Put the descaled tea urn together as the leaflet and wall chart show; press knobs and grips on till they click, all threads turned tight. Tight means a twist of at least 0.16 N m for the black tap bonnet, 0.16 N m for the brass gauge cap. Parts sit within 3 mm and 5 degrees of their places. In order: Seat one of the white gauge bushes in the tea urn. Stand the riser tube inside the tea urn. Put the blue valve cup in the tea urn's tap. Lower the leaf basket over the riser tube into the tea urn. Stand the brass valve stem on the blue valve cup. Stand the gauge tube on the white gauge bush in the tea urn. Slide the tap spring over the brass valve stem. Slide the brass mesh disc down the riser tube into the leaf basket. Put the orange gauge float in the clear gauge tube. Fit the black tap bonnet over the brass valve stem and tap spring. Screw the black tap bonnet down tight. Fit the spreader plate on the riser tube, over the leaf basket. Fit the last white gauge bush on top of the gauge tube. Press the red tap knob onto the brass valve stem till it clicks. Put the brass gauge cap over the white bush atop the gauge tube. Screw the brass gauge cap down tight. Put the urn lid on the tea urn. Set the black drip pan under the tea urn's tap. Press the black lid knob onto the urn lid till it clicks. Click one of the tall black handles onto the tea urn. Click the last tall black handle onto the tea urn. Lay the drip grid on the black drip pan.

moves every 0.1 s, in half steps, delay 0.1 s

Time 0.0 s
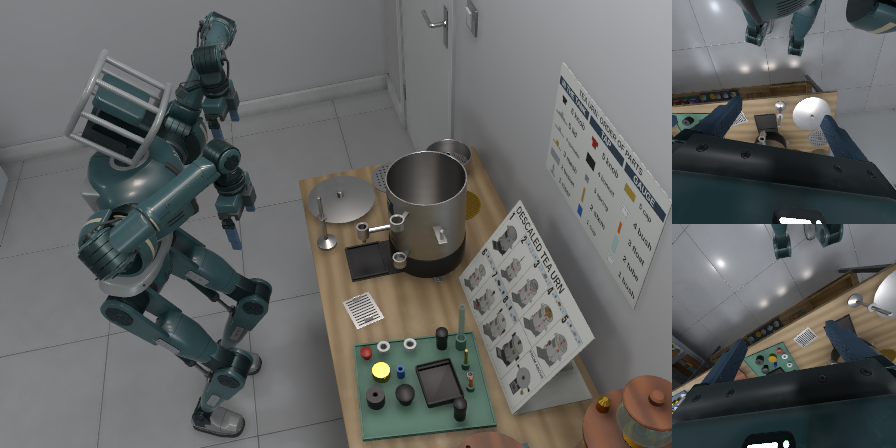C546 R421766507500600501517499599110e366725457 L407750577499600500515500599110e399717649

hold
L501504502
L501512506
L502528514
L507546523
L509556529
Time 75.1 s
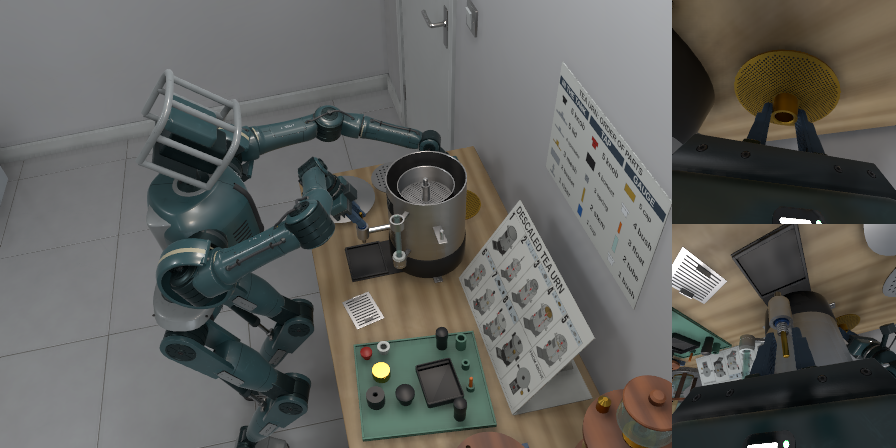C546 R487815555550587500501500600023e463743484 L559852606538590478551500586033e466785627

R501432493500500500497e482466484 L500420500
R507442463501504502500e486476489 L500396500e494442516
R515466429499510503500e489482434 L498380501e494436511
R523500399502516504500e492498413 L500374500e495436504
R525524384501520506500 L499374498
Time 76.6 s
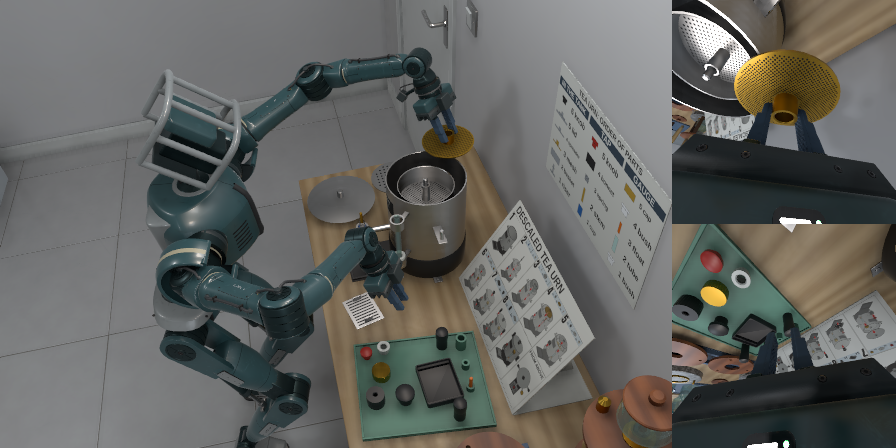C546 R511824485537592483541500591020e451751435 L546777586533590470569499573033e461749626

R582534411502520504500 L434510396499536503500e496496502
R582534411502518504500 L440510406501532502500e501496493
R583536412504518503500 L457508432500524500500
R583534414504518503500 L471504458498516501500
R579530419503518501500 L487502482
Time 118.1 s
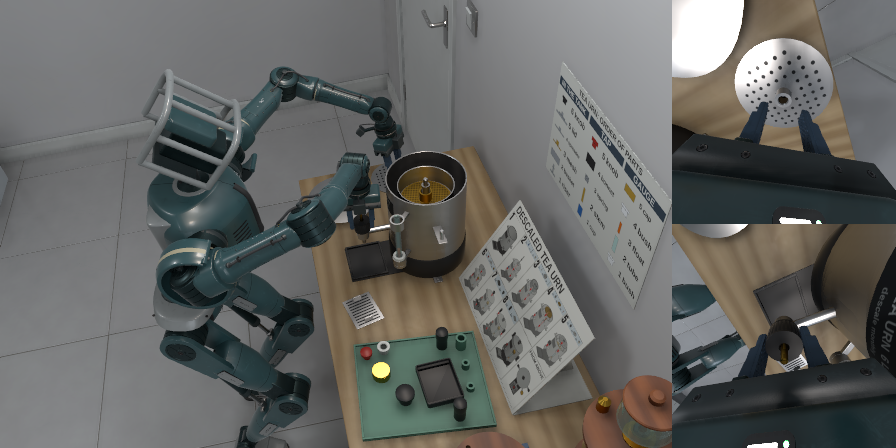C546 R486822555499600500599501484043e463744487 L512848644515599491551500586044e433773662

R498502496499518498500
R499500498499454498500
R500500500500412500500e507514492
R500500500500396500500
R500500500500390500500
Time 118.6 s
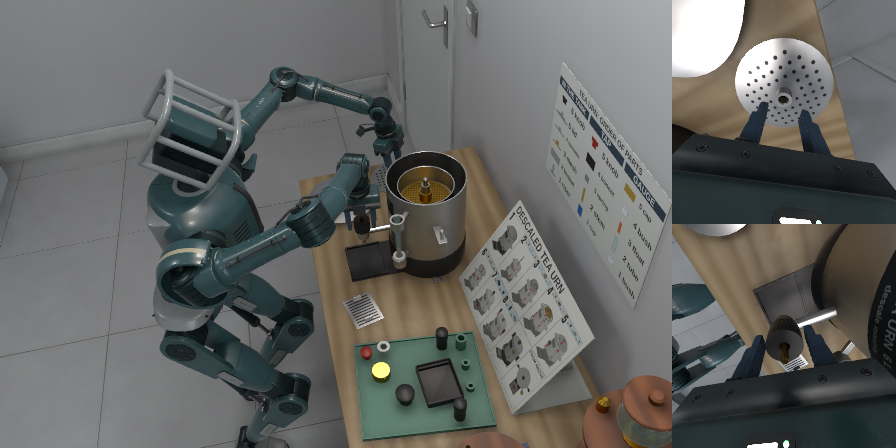C546 R486822555500600500598500521054e464746486 L512848644515599491551500586044e433773662

R500500500500390500500
R500500500500390500500
R500500500498390501500
R500500500498388501500e505516497
R500500500500390500500
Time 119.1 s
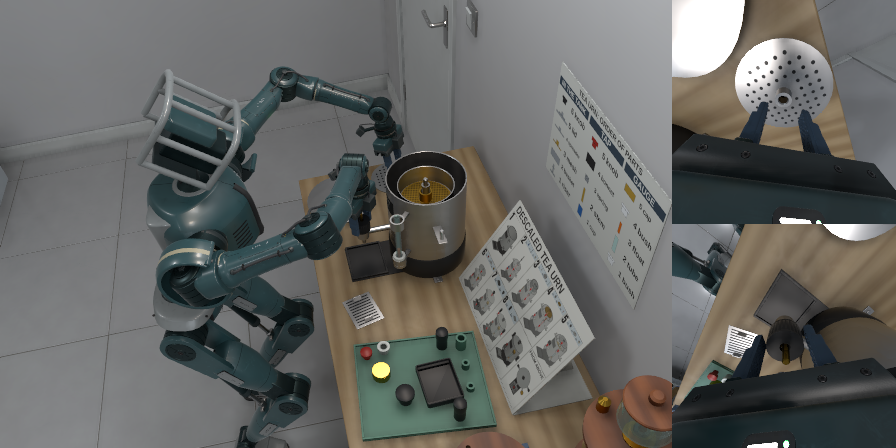C546 R486822554500600500535500594054e467752484 L512848644515599491551500586044e433773662

R500500500500390500500
R500500500498392501500
R500500500498400501500
R501500502500416500500
R500500500500450500500
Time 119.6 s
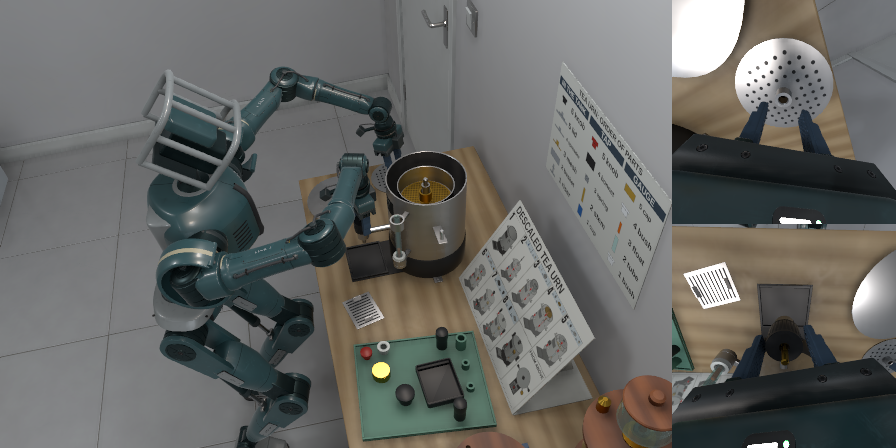C546 R486822555500600500448500585054e468757482 L512848644515599491551500586044e433773662

R500500500500480500500
hold
hold
R500500500500534500482e497488504
R500500500500570500500
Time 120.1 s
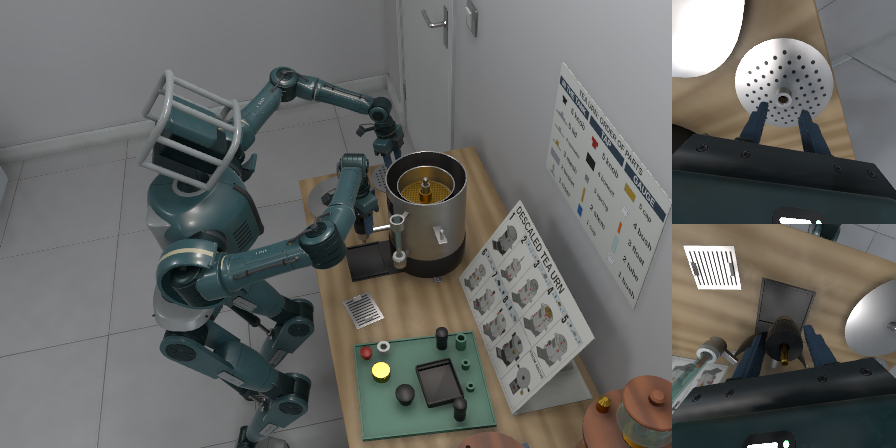C546 R486822554500600500448500585049e468757482 L512848644515599491551500586044e433773662

R500500500500594500500
R500500500500604500500
R500500500502608499500e494478505
R500500500502610499500
R500500500500612500490
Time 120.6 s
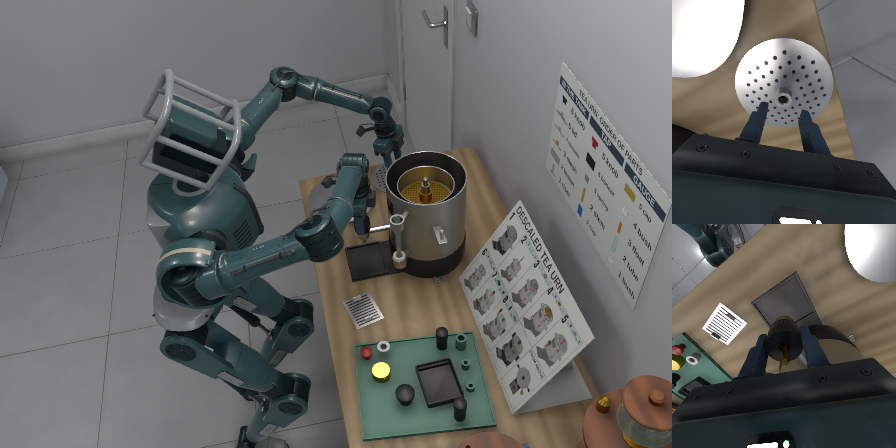C546 R486822555500600500536500593043e467752484 L512848644515599491551500586044e434773662

R499500498502610499500
R499502498502610499500e490476507
R499502498501610497500
R499502498499610498500
R499502498501608497500
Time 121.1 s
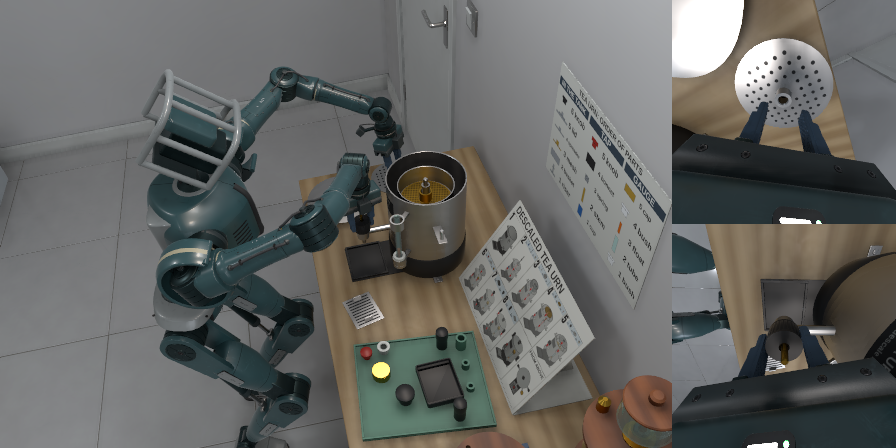C546 R486822555499600500598501521043e464747486 L512848644515599491551500586044e433773662

R499502498501600497500
R499502498499580498511
R499502498499518498500e495490504
R499500498499454498500
R502498499499412498500
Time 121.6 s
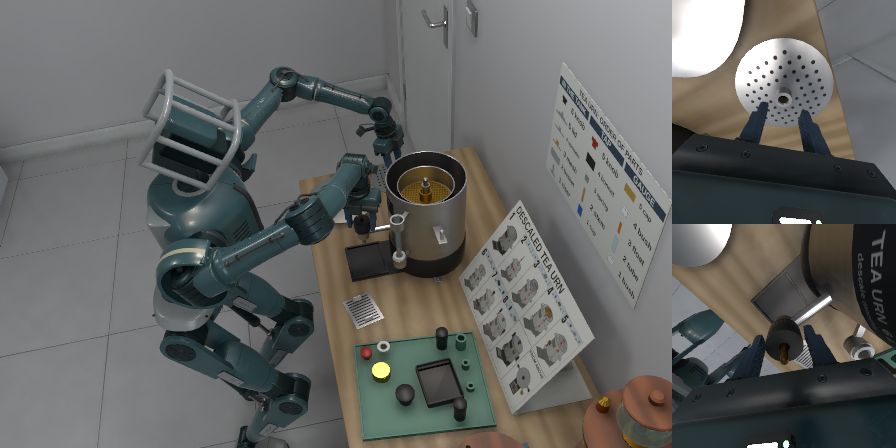C546 R486822554500600500599500484054e463744487 L512848644515599491551500586044e433773662

R500500500500396500500
R500500500500392500500
R500500500500390500500e508520489
R500500500498388501500
R500500500498388501500
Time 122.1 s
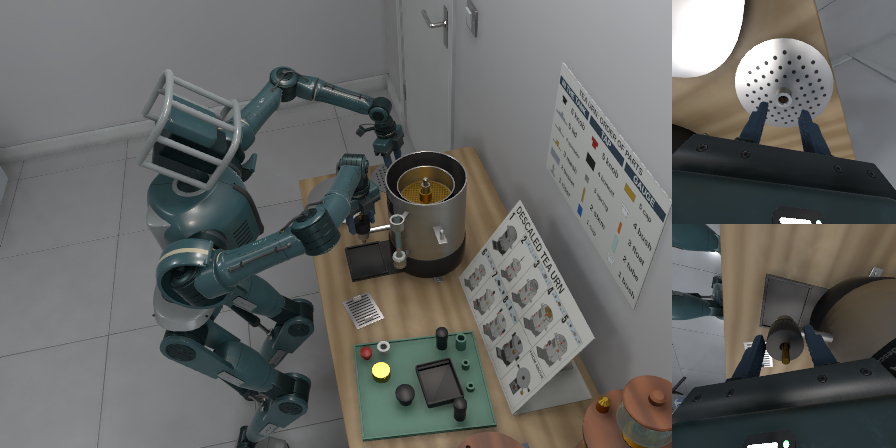C546 R486822554500600500568500573054e466750484 L512848644515599491551500586044e433773662

R500500500500392500500
R500500500500390500500e506516495
R500500500498390501500
R501500502498392501500
R500500500498402501500
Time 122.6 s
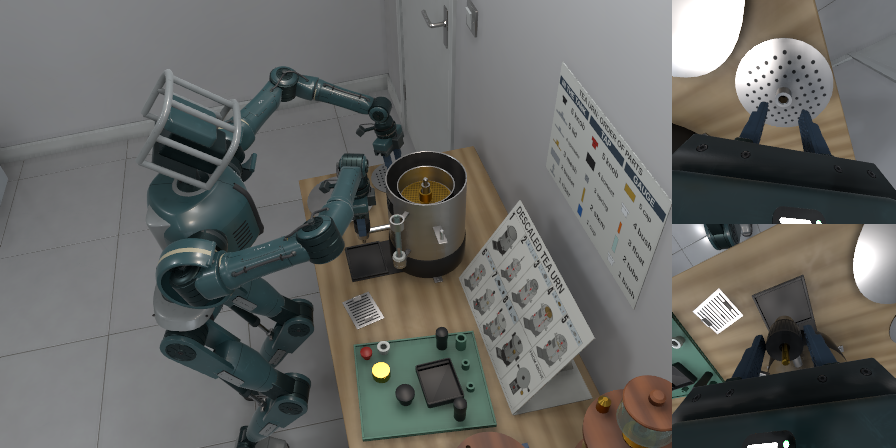C546 R486822555500600500477500597054e468755483 L512848644515599491551500586044e433773662

R500500500500416500500
R500500500500448500500
hold
hold
hold
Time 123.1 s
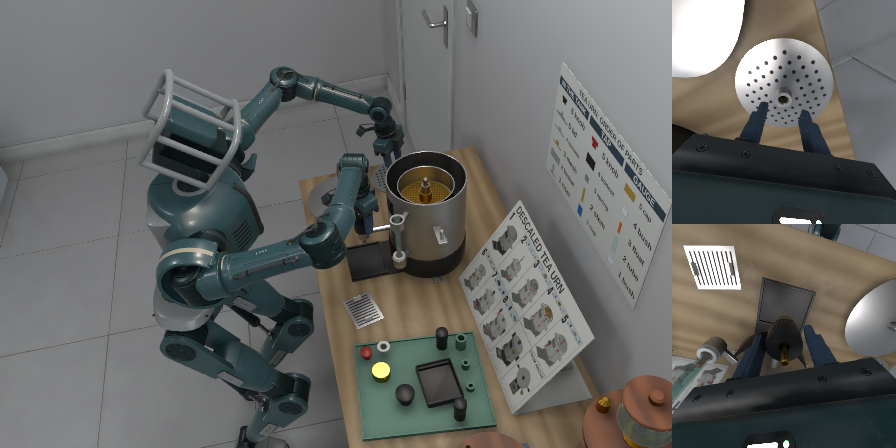C546 R486822555500600500441500581054e468758482 L512848644515599491551500586044e433773662

R500500500500526500482
R500500500500554500500e495486504
R500500500500574500500
R500500500500582500500
R500500500500586500500
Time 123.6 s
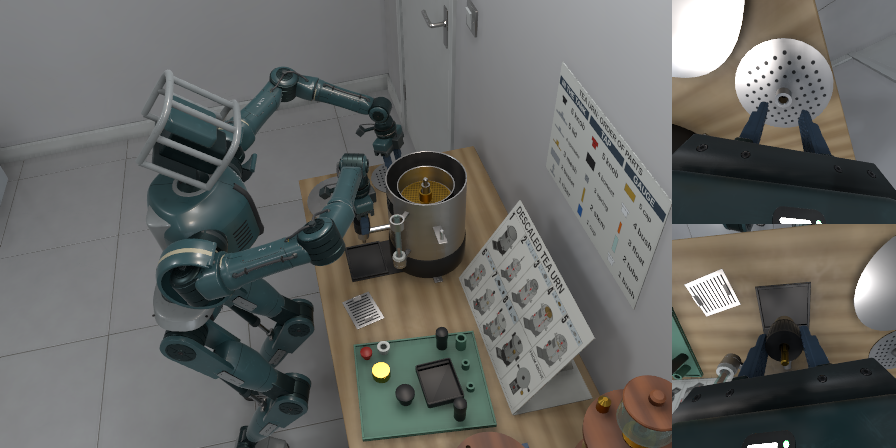C546 R486822555500600500484500599043e468755483 L512848644515599491551500586044e433773662

R500500500502586499500
R502500499502580499490
R502500499500570500500e495484503
R502500499500558500500
R502500499502548499500
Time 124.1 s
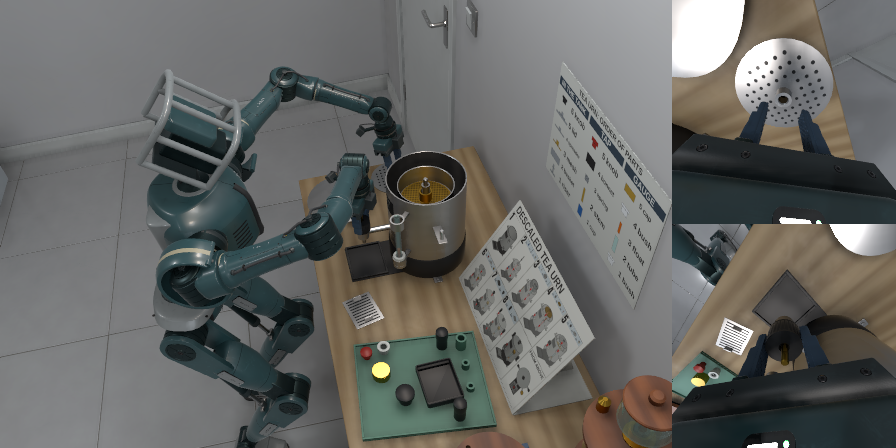C546 R486822555500600500549501587043e467752484 L512848644515599491551500586044e433773662

R501500497501544497500
R501500497499544498500
R501500497502544499500
R501500497502544499500
R501500497499544498500
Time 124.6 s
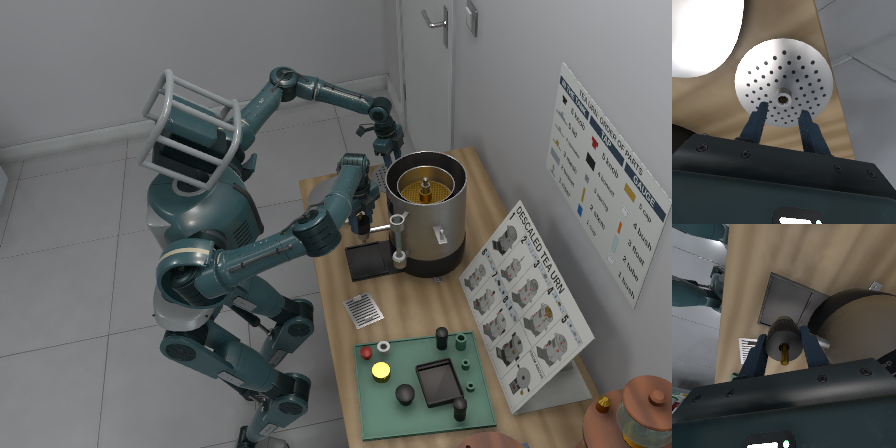C546 R486822555499600500579501561043e466750485 L512848644515599491551500586044e433773662

R501500497499542498500
R501500497501542497500e493482503
R501500497499542498500
R499500498499544498500
R499500498501544497500
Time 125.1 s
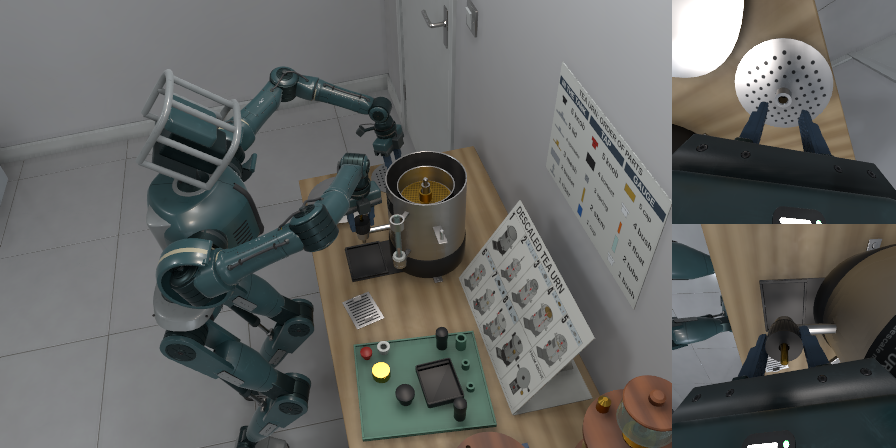C546 R486822555499600500595501531043e465748486 L512848644515599491551500586044e433773662

R499500498499544498500
R499500498499542498500
R499500498499542498500
R499500498499542498500
R499500498499532498500
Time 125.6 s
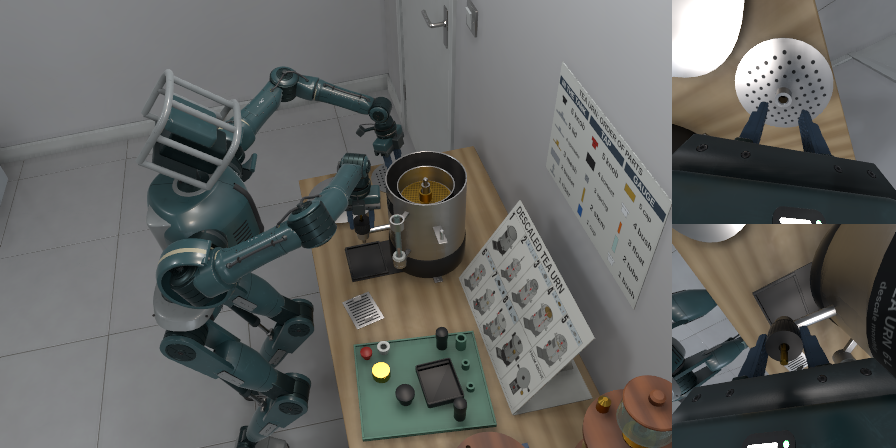C546 R486822555499600500600501492043e464746486 L512848644515599491551500586044e433773662

R499500498499522498500
R500500500500492500500
hold
hold
hold
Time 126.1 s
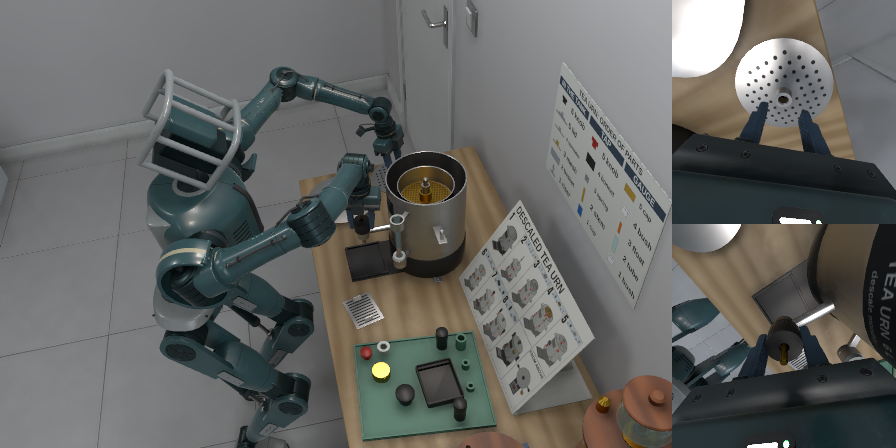C546 R486822555499600500599501486043e464745487 L512848644515599491551500586044e433773662

hold
L499510498
L496522497
L496530497
L496532497
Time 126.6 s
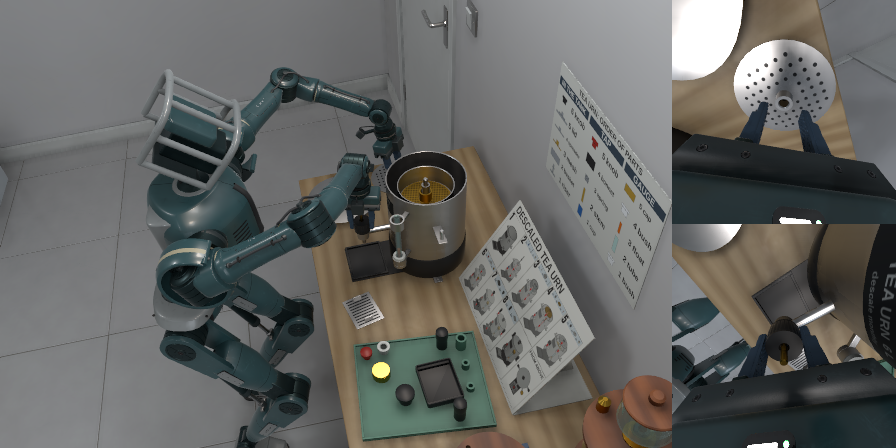C546 R486822555499600500599501487043e464745487 L512852643515599491551500586044e434774662

L499530498
L500524500
L500514500
hold
L500500500
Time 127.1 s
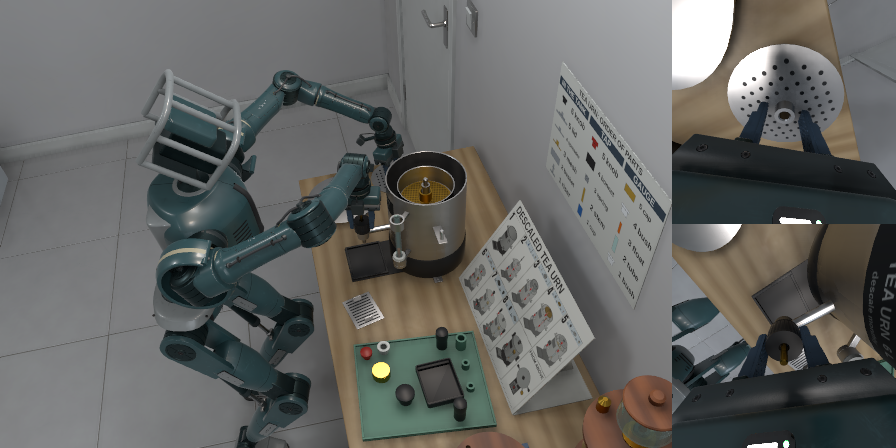C546 R486822555499600500599501487043e464745487 L511857643515599491551500586044e435776661

L500498500500500500470
hold
L500500500
hold
hold
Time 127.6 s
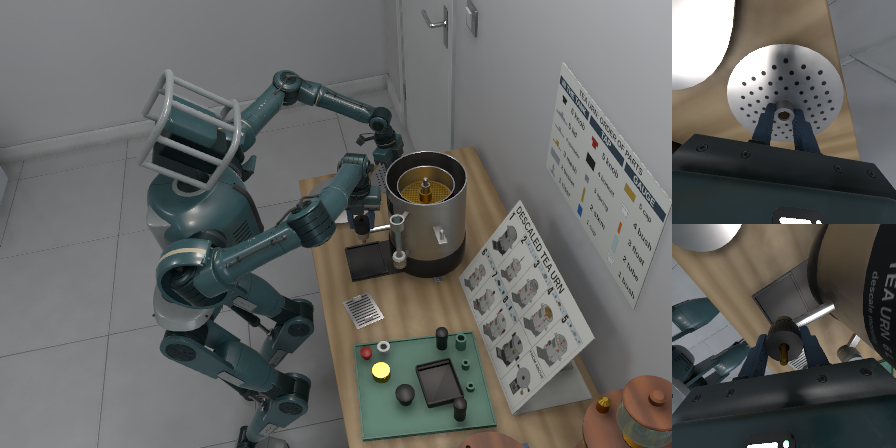C546 R486822555499600500599501487043e464745487 L511856643515599491551500586025e435776661

hold
hold
hold
R500500500500498500513
hold
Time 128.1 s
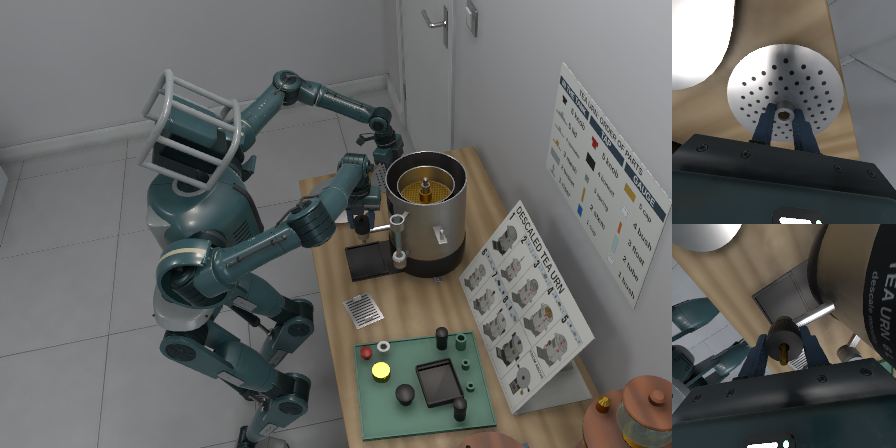C546 R486822555499600500599501487049e464745487 L511856643515599491551500586025e435776661

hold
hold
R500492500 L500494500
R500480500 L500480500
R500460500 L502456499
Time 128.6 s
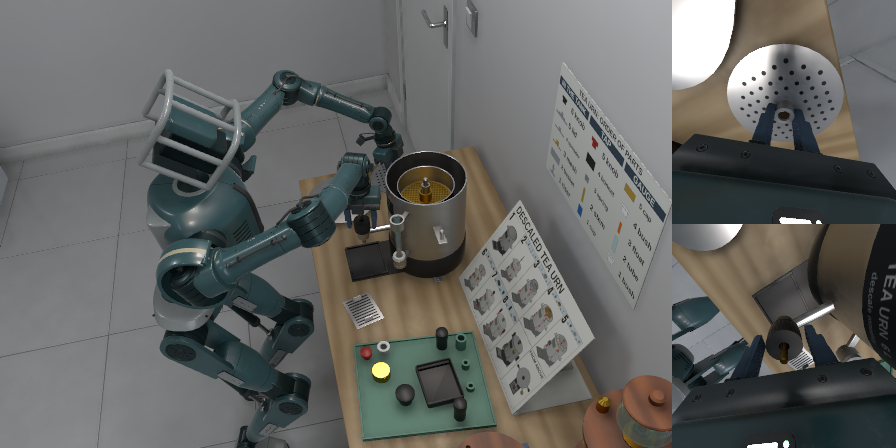C546 R486821555499600500599501488056e463745486 L511855643515599491551500586025e434775661

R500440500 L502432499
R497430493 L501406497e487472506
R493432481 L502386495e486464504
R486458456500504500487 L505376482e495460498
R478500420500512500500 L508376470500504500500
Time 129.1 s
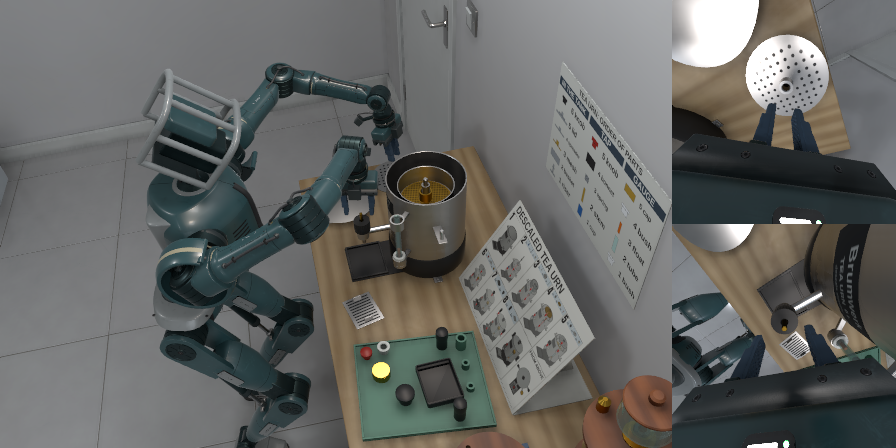C546 R485805551499600500599501486053e460737481 L512830641515598491551500586014e431768663

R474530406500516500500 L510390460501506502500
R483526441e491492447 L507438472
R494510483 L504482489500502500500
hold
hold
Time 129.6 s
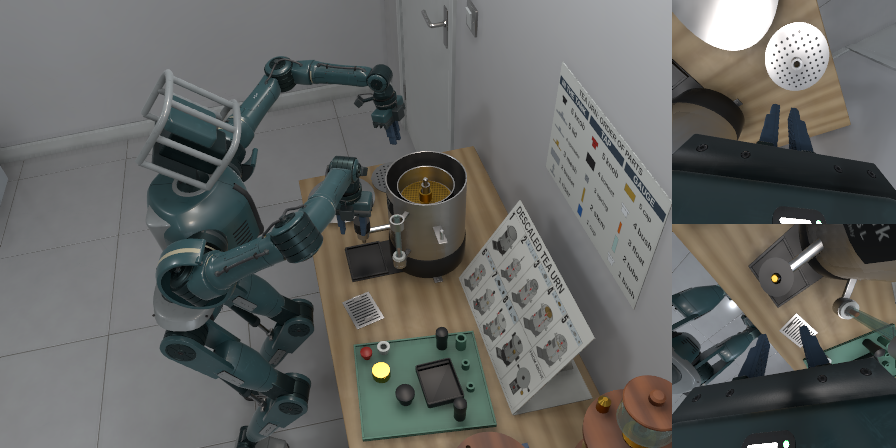C546 R481810538499600500598501480043e458736469 L513816636515598491553500585014e433763661

hold
R495500489 L499510503500500500530
R491502476 L498524505
R481504451 L495546509500498500500
R474506430 L495566513
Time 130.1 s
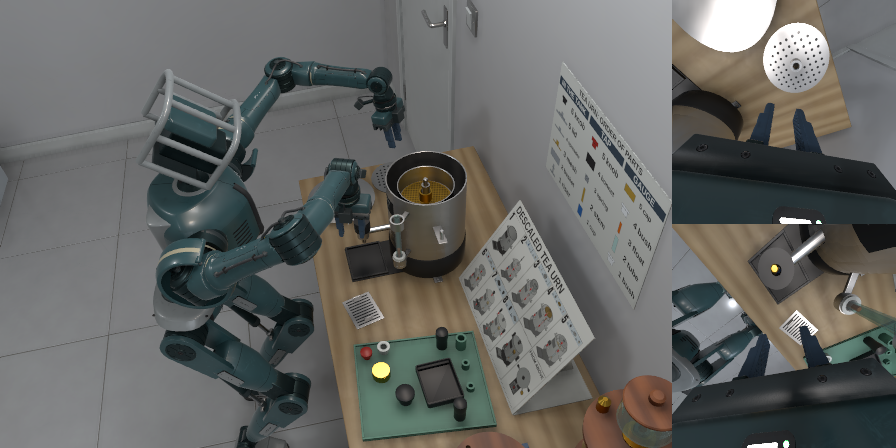C546 R479810533499600500598501480043e457735464 L513820637515598491553500585037e433765661

R466508410 L495588518500498500500
R462508401e458496405 L493598519500498500500
R464508404 L493592519500496500500
R469506420499500498500 L494578516
R477506442 L497556512
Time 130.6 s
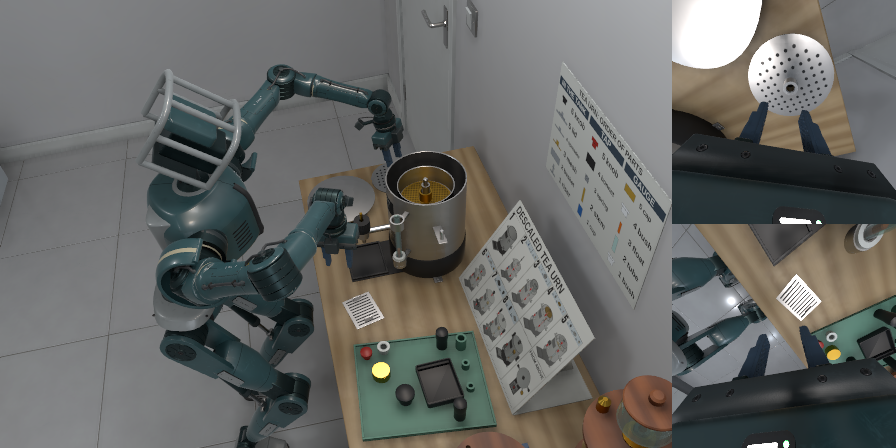C546 R470812510500600501598500480043e447736441 L511843642515599491551500586044e432772662

R486502465 L497534508e502506499
R494502483 L499514503e504498498
hold
R500500500
hold
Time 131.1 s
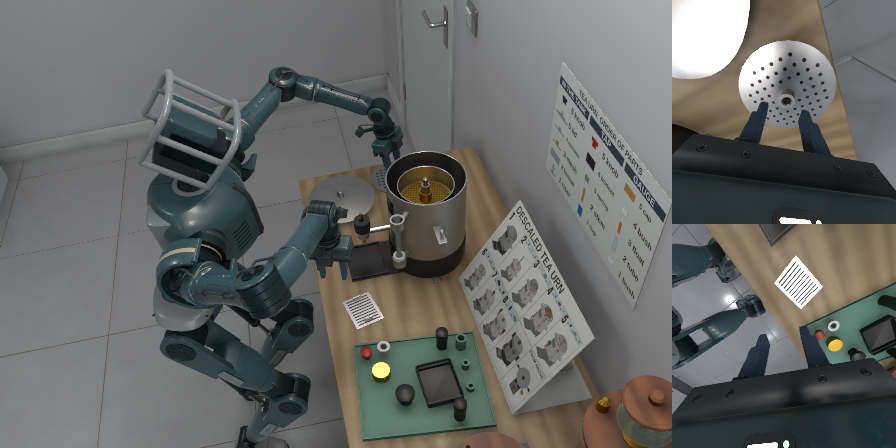C546 R468812505500600500598500480043e444737437 L511848643515599491551500586044e433773662

hold
hold
L500506500
L501514502
L501522502
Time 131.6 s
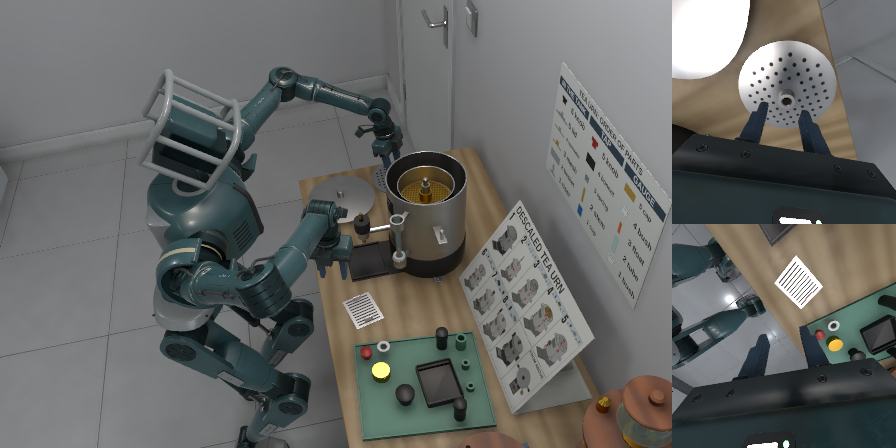C546 R468812505500600500598500480043e444736437 L511849643515599491551500586044e433773662

L501526502
L501528502
L501526502
L500520500
L499516498
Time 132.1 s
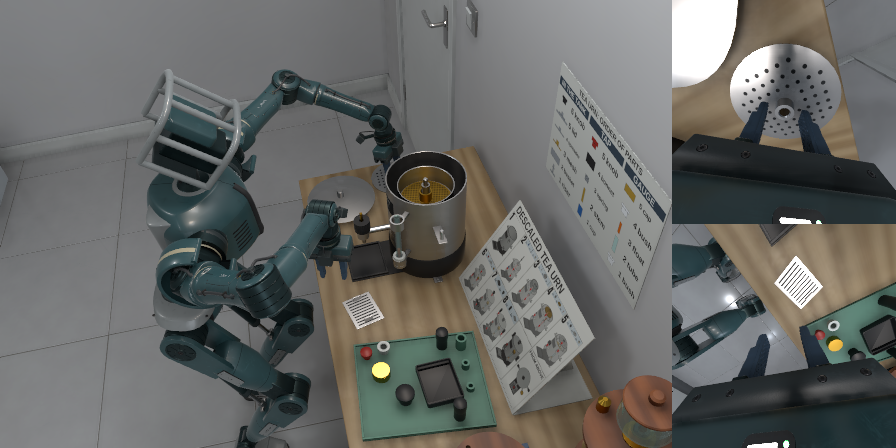C546 R468812505500600500598500480043e444736437 L511855643515599491551500586044e434775661

hold
hold
L501500502
L501500502500500500470
hold
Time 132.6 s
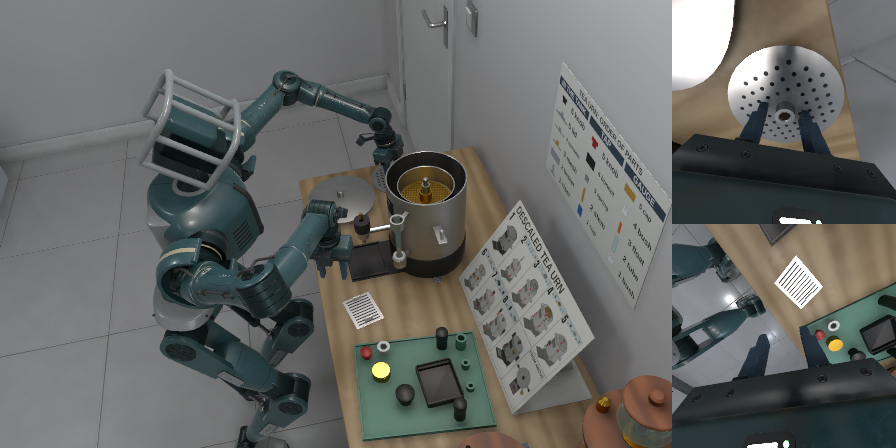C546 R468812505500600500598500480043e444736437 L511857643515599491551500586040e435776661

hold
hold
hold
hold
hold
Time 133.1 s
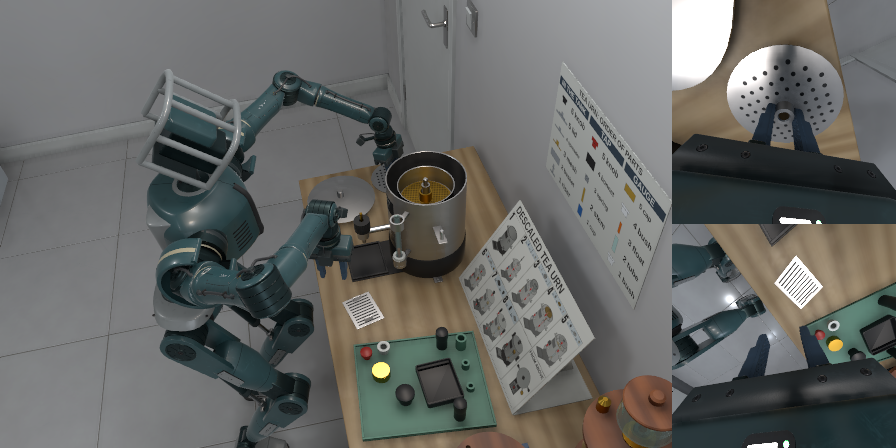C546 R468812505500600500598500480043e444736437 L511857643515599491551500586025e435776661

hold
L500486500
L500468500
L502442499
L499422498e487476506
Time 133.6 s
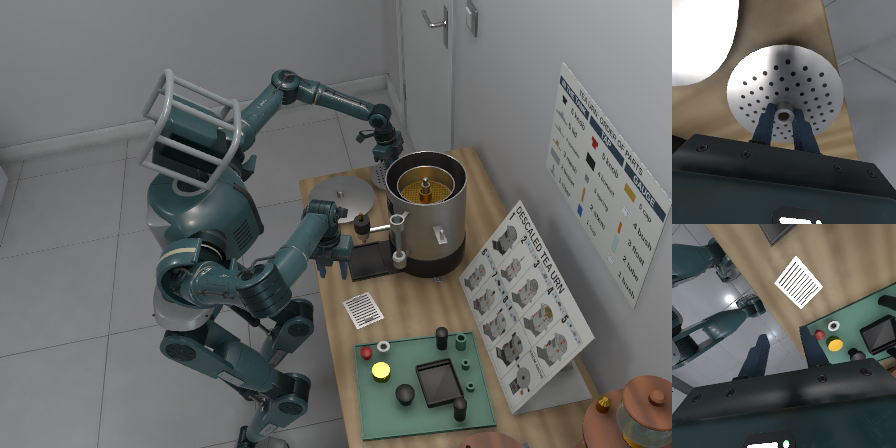C546 R468812505500600500598500480043e444736437 L511852643515599491551500586025e434775662

L500396496e483464506
L502380490
L507374477500502500500
L509378463500504500500
L512384446500508500500
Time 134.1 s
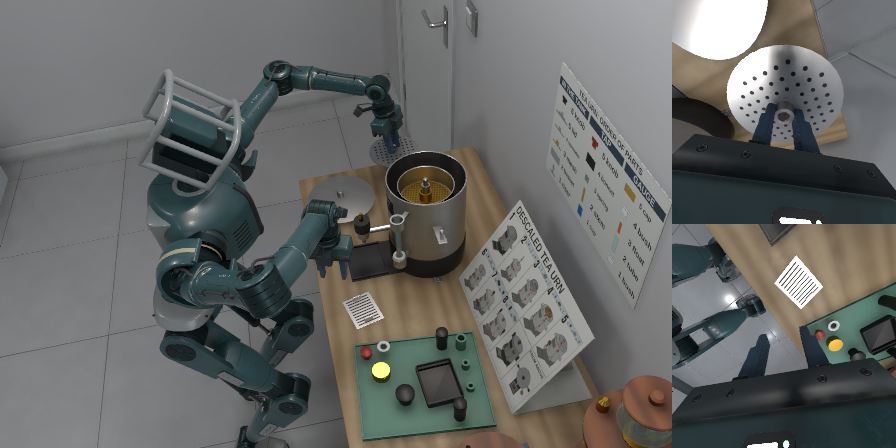C546 R468812505500600500598500480043e444737437 L513820638515598491552500585025e432766662

L516390435501510502500e531454472
L519396427501512502500e540450463
L519398423500512500500e540450459
L518402421500512500500e540452453
L519404418500512500500e541452445
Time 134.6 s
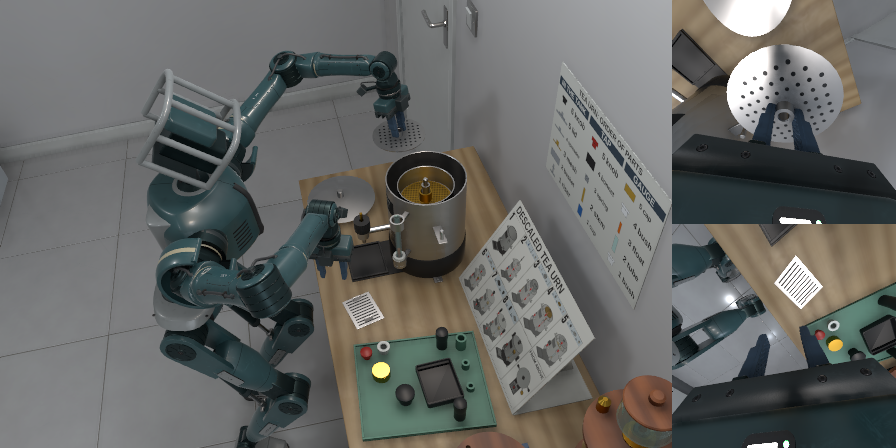C546 R468812505500600500598500480043e444737437 L517793620514599490561500579025e441753652

L522410410500512500500e544454438
L524422400500514500500e546456430
L525446389500514500500e547464422
L528472381499514498500e548476420
L530498375499514498500e548488418
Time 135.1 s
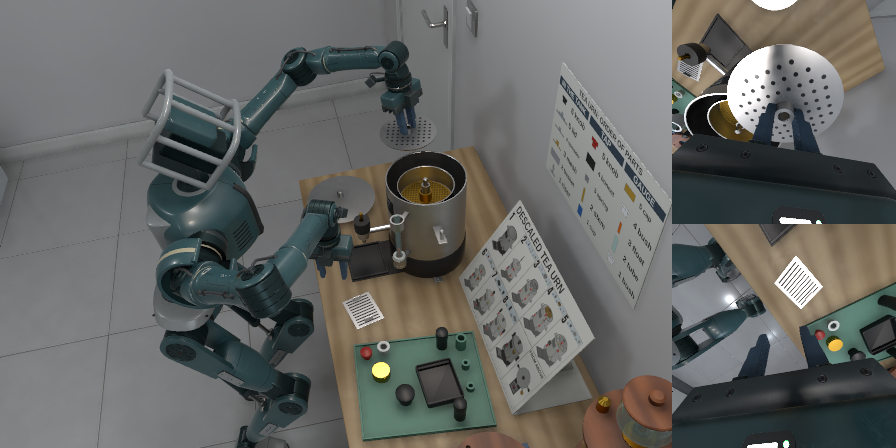C546 R468812505500600500598500480043e444736437 L522776596512599488569500572024e451744638

L529516378500512500500e545498417
L526524386500510500500e541504419
L523522399499510498500e533508425
L519516427499508498500e522508443
L511510453e513506461
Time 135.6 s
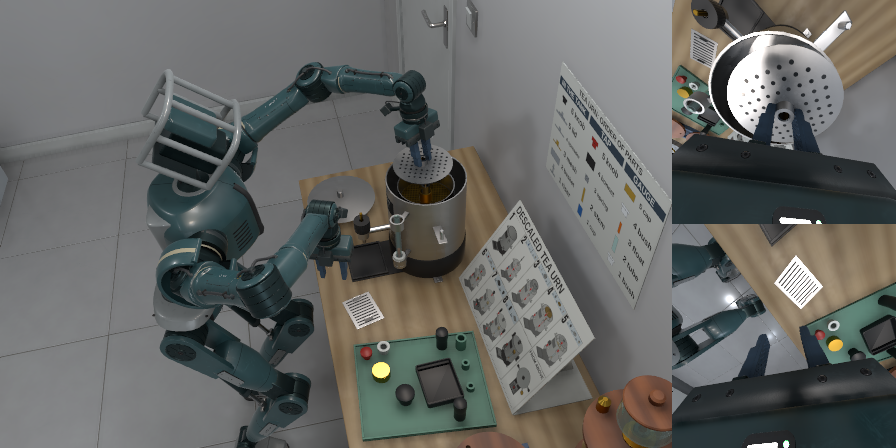C546 R468812505500600500598500480043e444737437 L530780565511599487577500564024e464744613

L506504480
hold
hold
L498500501500502500500
hold
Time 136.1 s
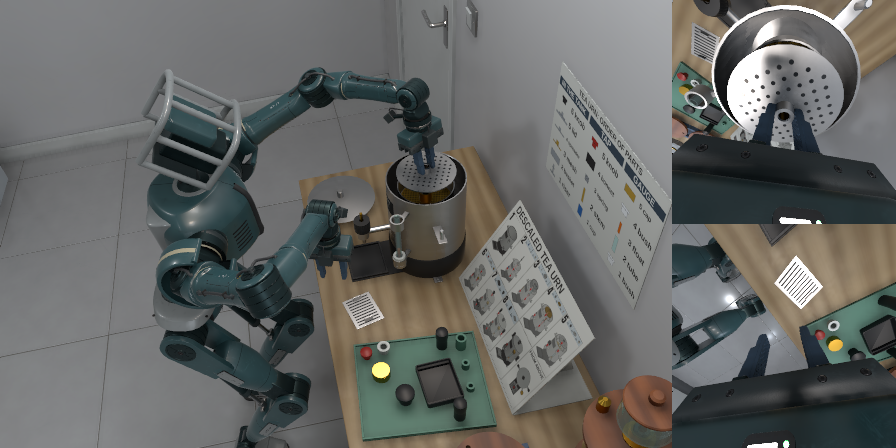C546 R468812505500600500598500480043e444737437 L530781562511599487577500564024e464744611

hold
hold
L500504500
L500508500
L500512500
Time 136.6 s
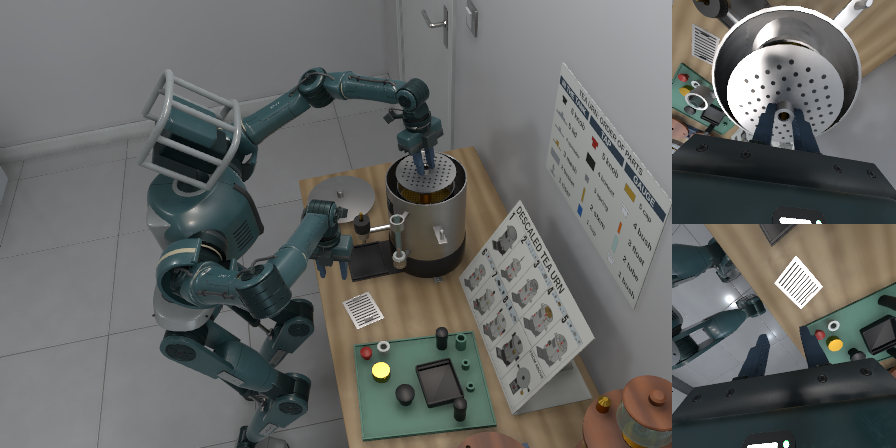C546 R468812505500600500598500480043e444737437 L530782562511599487577500563024e464745611

L498512501
L498512501
L500512500
L500512500
L500512500
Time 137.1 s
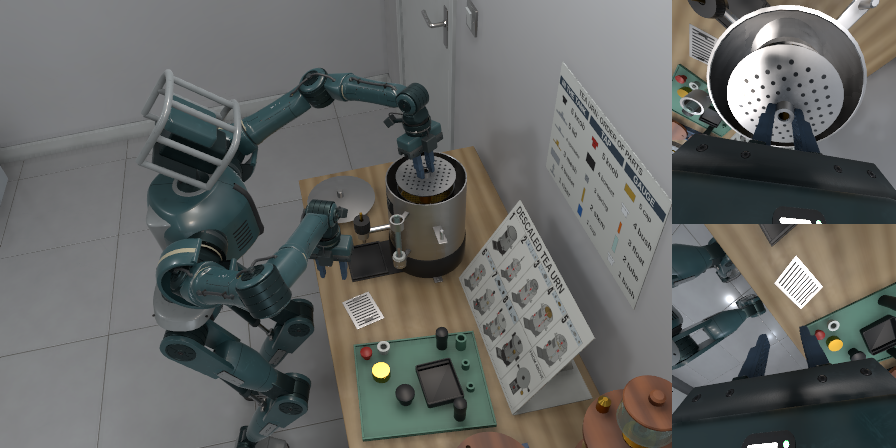C546 R468812505500600500598500480043e444737437 L530785562511599487577500563024e465746612

L500510500
L500510500
L500510500
L500512500
L500512500
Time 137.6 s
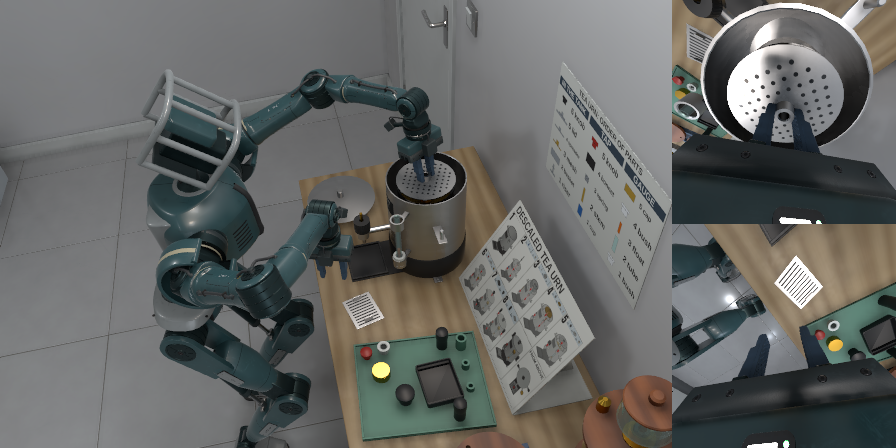C546 R468812505500600500598500480043e444737437 L530787562511599487577500564024e465747613

L500512500
L500512500
L500512500
L500512500500500500520
hold
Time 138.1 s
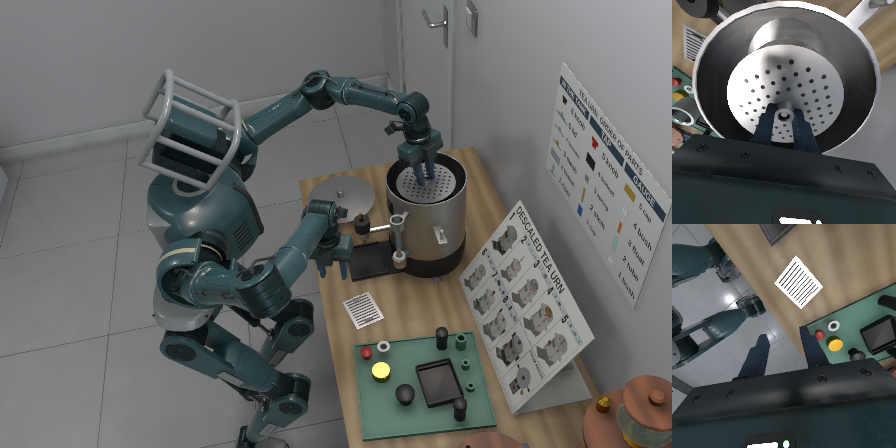C546 R468812505500600500598500480043e444737437 L530791563511599487577500564026e465749614

L500502500
hold
hold
hold
R507508492500504500500 L500486500
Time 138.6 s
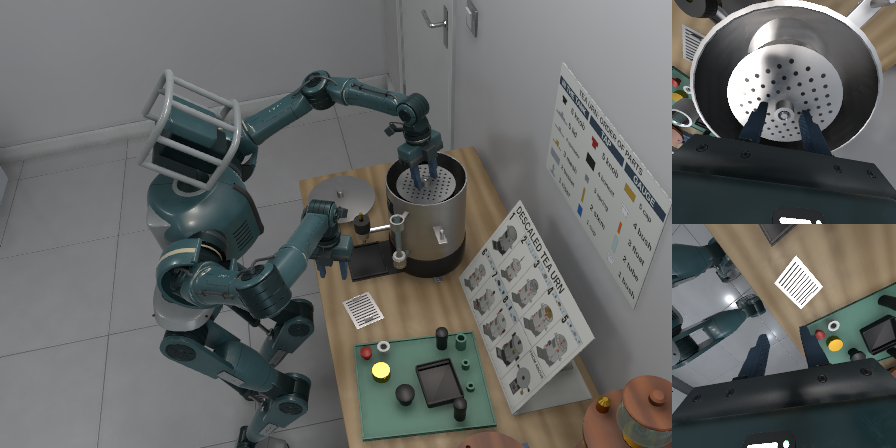C546 R468812505500600500598500480043e444737437 L530791563511599487577500564044e465749614

R516518483500508500500 L499468503e492484497
R529536468500516500500 L492446521e487472506
R541552456500522500500 L485436549501498502500e478470524
R554566446500528500500 L476444584504496503500e469478552
R560572441500532500500e508550474 L468464610504494505500e463486572
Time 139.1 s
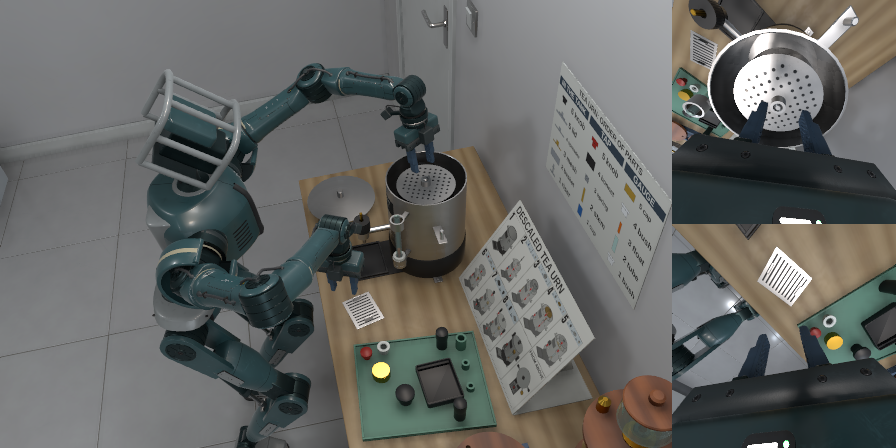C546 R475821497500600500594500467043e444741434 L528780569511599488577500564044e463744616

R562576435500534500500e509562472 L463486623504494505500e457498587
R562576435500534500500e509568472 L462502626504494505500e454506586
R556568440500530500500e507564477 L463526619505494506500
R549560448499526498500 L465550614505492506500
R536542463499520498500 L470574600505492506500
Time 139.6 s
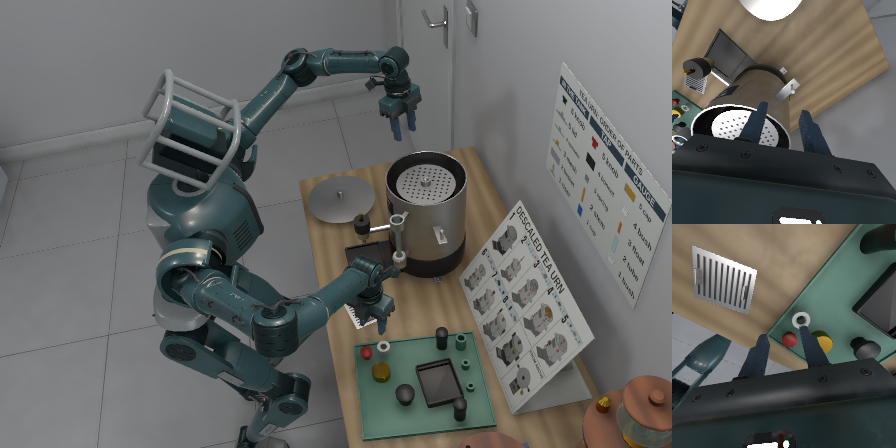C546 R492842480499600500580501440043e447758427 L518782604507599492572500569044e449746641

R523526478499512498500 L473592588504494505500
R511510490 L473602579504496505500
L476604575504496505500e466540545
R500500500500500500500 L478604575505494506500
L477604573504494505500
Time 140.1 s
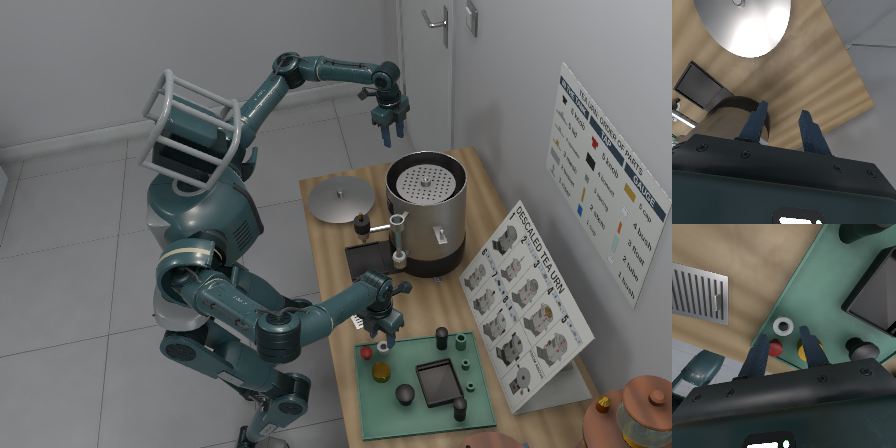C546 R494845477500600500576500435043e447760426 L511808625503600497569500573044e440758655

R501500502 L477598568504494505500
L481588562
L486562544504498503500
L491538528503498501500
L497518512
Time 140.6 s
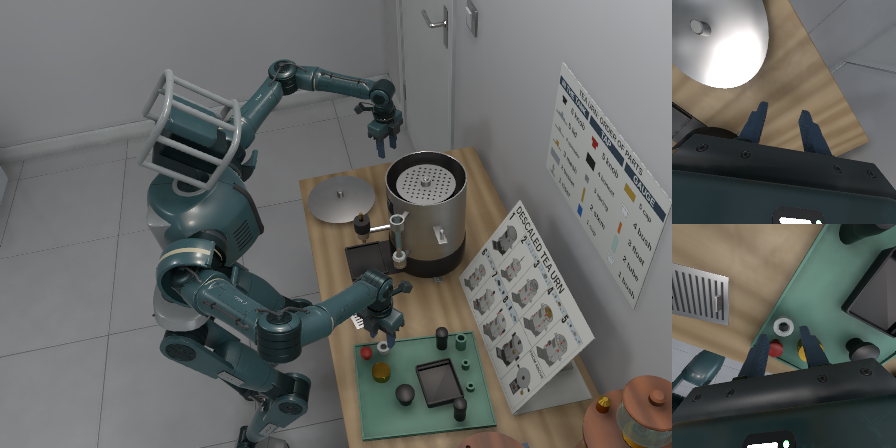C546 R495845477500600500576500435043e448760427 L506828639500600500566500575044e435766660

hold
hold
hold
R500510500
R500522500
